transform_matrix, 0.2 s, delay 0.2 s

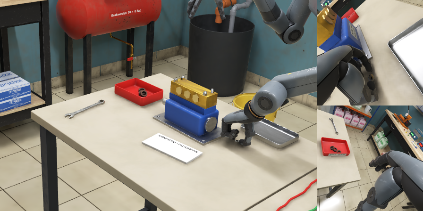R 480 -174 263, 0 0 -100, 100 0 0, 96, tips 17 -13 122, 29 106 123, 6 107 125, -18 107 121. L 392 313 2, -1 0 -100, -74 68 0, 11, tips 17 -27 108, 26 -65 109, 6 -44 75, -13 -40 66. Base. Camera 634 1745 787, 0 -90 -43, -100 -3 5
right matrix: 0.000 1.000 0.000 0.480 1.000 0.000 0.000 -0.174 0.000 0.000 -1.000 0.263; gripper: 0.096; thumb: 0.017 -0.013 0.122; index: 0.029 0.106 0.123; middle: 0.006 0.107 0.125; ring: -0.018 0.107 0.121
left matrix: -0.678 -0.735 -0.010 0.392 -0.735 0.678 -0.004 0.313 0.010 0.005 -1.000 0.002; gripper: 0.011; thumb: 0.017 -0.027 0.108; index: 0.026 -0.065 0.109; middle: 0.006 -0.044 0.075; ring: -0.013 -0.040 0.066
base: 0.000 0.000 0.000

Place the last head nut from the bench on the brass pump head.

right matrix: 0.000 1.000 -0.001 0.480 1.000 0.000 0.000 -0.175 0.000 -0.001 -1.000 0.263
left matrix: -0.678 -0.735 -0.010 0.392 -0.735 0.678 -0.004 0.313 0.010 0.005 -1.000 -0.006; ring: -0.013 -0.041 0.066
